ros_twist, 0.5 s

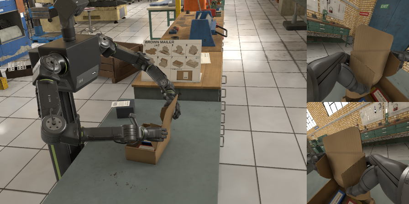R 518 -70 170, -22 82 -53, 97 26 0, 60, tips 12 2 104, 18 78 106, 3 70 106, -11 71 102, -23 67 92. L 510 103 169, -14 -83 -53, -99 16 0, 58, tips 12 -1 104, 17 -74 105, 3 -70 105, -10 -71 102, -23 -70 91. Base. Camera 1020 -1177 900, -38 82 -43, 92 39 -6

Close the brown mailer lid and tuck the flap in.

right_twist: {linear: {x: 0.015, y: 0.027, z: 0.000}, angular: {x: 0.00, y: 0.00, z: 0.00}}
right_gripper: {position: 0.055}
right_thumb: {thumb_x: 0.000, thumb_y: 0.000, thumb_z: 0.000}
right_index: {index_x: 0.000, index_y: 0.005, index_z: -0.001}
right_middle: {middle_x: 0.000, middle_y: -0.015, middle_z: -0.001}
right_ring: {ring_x: 0.000, ring_y: -0.015, ring_z: 0.000}
right_little: {little_x: 0.000, little_y: -0.016, little_z: 0.000}
left_twist: {linear: {x: 0.018, y: -0.025, z: 0.001}, angular: {x: 0.00, y: 0.00, z: 0.00}}
left_gripper: {position: 0.055}
left_thumb: {thumb_x: 0.000, thumb_y: 0.006, thumb_z: -0.001}
left_index: {index_x: 0.000, index_y: 0.000, index_z: 0.000}
left_middle: {middle_x: 0.000, middle_y: 0.015, middle_z: 0.000}
left_ring: {ring_x: 0.000, ring_y: 0.015, ring_z: 0.000}
left_little: {little_x: 0.000, little_y: 0.018, little_z: 0.000}
cmd_vel: {linear: {x: 0.000, y: 0.000}, angular: {z: 0.000}}
